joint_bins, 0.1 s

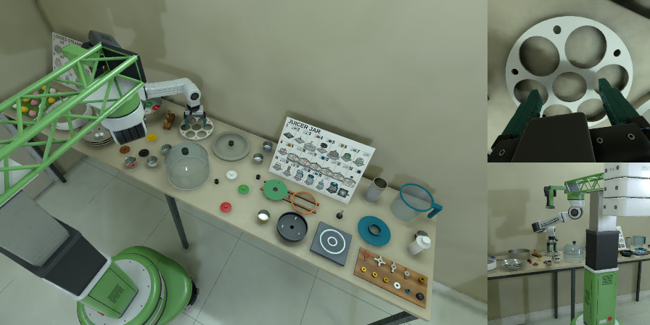R joints -56 69 99 87 -69 -81 -64, 803 58 860, 0 0 -100, 49 -87 0, 88. Torso joints 485. Base. Camera -126 -640 1977, 57 24 -79, 43 -90 4

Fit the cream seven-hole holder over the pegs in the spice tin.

128 126 129 126 130 130 129 239 128 128 128 128
